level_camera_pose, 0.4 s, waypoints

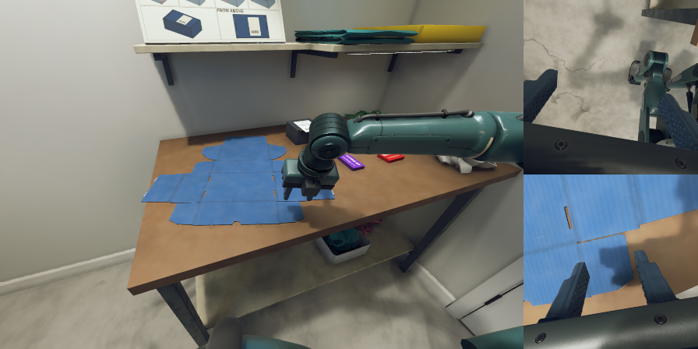R 94 333 363, -8 94 33, 100 8 2, 50. L -442 176 89, 0 100 0, 99 0 15, 110. Base. Head -9 36. Camera 391, 0 59 81, 100 0 0
R523583341492594533600508502050 L389544272500600500599500515110 B500500500 E500500

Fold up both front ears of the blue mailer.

L388555281516598512595481524110
